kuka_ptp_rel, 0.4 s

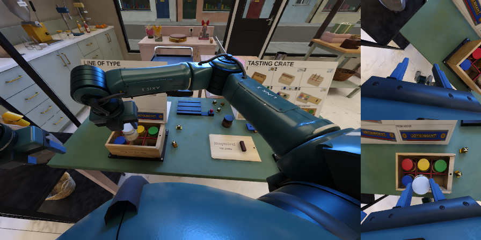R joints 91 4 -85 98 -108 98 100, 429 60 157, 33 -4 -94, -14 -99 0, 43. L joints 67 72 -59 131 -106 94 65, 397 292 149, 31 6 -95, 17 -99 0, 62. Torso joints 406. Base. Head -19 46. Camera 106 -26 476, 66 -23 -72, -32 -95 0

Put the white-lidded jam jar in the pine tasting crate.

R: PTP_REL {A1 -3.02, A2 0.16, A3 -3.39, A4 0.55, A5 -3.80, A6 -2.89, A7 0.71}
R: GRIP(32.8)
